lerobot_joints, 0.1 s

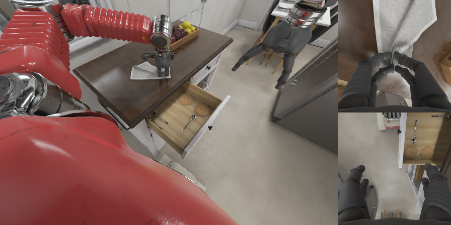R joints 105 11 -87 76 100 -97 -24, 544 1 1061, 0 0 -100, 0 100 0, 126, tips 18 -74 147, 18 74 147, -18 74 147, -18 -74 147. L joints 102 70 -105 122 -114 84 97, 478 386 930, 28 25 -93, 69 62 37, 1, tips 18 3 147, 18 -13 146, -18 -9 146, -18 7 147. Torso joints 413. Camera 92 43 1322, 42 33 -84, 62 -79 0
{"right_j1.pos": 105.4, "right_j2.pos": 11.3, "right_j3.pos": -87.2, "right_j4.pos": 76.4, "right_j5.pos": 99.8, "right_j6.pos": -97.5, "right_j7.pos": -24.1, "right_grip.pos": 100, "right_thumb_x.pos": 18.4, "right_thumb_y.pos": -73.8, "right_thumb_z.pos": 146.7, "right_index_x.pos": 18.4, "right_index_y.pos": 73.6, "right_index_z.pos": 146.7, "right_middle_x.pos": -18.4, "right_middle_y.pos": 73.6, "right_middle_z.pos": 146.7, "right_ring_x.pos": -18.4, "right_ring_y.pos": -73.6, "right_ring_z.pos": 146.7, "left_j1.pos": 102.4, "left_j2.pos": 69.6, "left_j3.pos": -105.1, "left_j4.pos": 122.2, "left_j5.pos": -113.5, "left_j6.pos": 84.4, "left_j7.pos": 96.7, "left_grip.pos": 0, "left_thumb_x.pos": 18.0, "left_thumb_y.pos": 3.4, "left_thumb_z.pos": 147.0, "left_index_x.pos": 18.4, "left_index_y.pos": -13.2, "left_index_z.pos": 146.4, "left_middle_x.pos": -18.4, "left_middle_y.pos": -9.0, "left_middle_z.pos": 146.3, "left_ring_x.pos": -18.4, "left_ring_y.pos": 6.9, "left_ring_z.pos": 147.2, "t1.pos": 412.6}

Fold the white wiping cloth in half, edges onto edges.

{"right_j1.pos": 105.3, "right_j2.pos": 11.4, "right_j3.pos": -87.2, "right_j4.pos": 76.4, "right_j5.pos": 99.8, "right_j6.pos": -97.5, "right_j7.pos": -24.1, "right_grip.pos": 100, "right_thumb_x.pos": 18.4, "right_thumb_y.pos": -73.8, "right_thumb_z.pos": 146.7, "right_index_x.pos": 18.4, "right_index_y.pos": 73.6, "right_index_z.pos": 146.7, "right_middle_x.pos": -18.4, "right_middle_y.pos": 73.6, "right_middle_z.pos": 146.7, "right_ring_x.pos": -18.4, "right_ring_y.pos": -73.6, "right_ring_z.pos": 146.7, "left_j1.pos": 102.4, "left_j2.pos": 69.6, "left_j3.pos": -105.1, "left_j4.pos": 122.1, "left_j5.pos": -113.4, "left_j6.pos": 84.4, "left_j7.pos": 96.6, "left_grip.pos": 10, "left_thumb_x.pos": 18.0, "left_thumb_y.pos": 16.0, "left_thumb_z.pos": 146.5, "left_index_x.pos": 18.4, "left_index_y.pos": -15.6, "left_index_z.pos": 146.8, "left_middle_x.pos": -18.4, "left_middle_y.pos": -15.4, "left_middle_z.pos": 146.7, "left_ring_x.pos": -18.4, "left_ring_y.pos": 15.0, "left_ring_z.pos": 146.5, "t1.pos": 412.6}
